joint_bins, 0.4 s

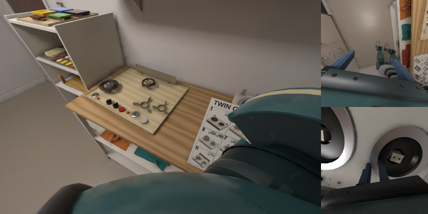R joints 76 116 -116 58 -61 62 -33, 26 -767 88, 0 1 -100, -54 -84 -1, 20. L joints -4 133 35 104 139 -101 34, 328 296 493, 0 0 -100, 0 -100 0, 110. Torso joints 494. Base. Head -34 46. Camera 96 -46 564, 58 -39 -72, -56 -83 0

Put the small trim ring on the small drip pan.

128 128 128 128 128 128 128 73 128 128 128 128 128 128 128 255 128 128 128 128 128 128
